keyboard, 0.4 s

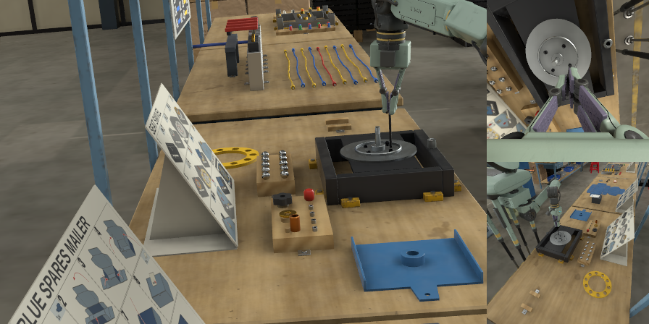R 301 433 1760, -5 100 2, 94 5 -32, 4. Base. Camera 614, -3 29 96, 100 9 0

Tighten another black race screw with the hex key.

> d1 f3 x4
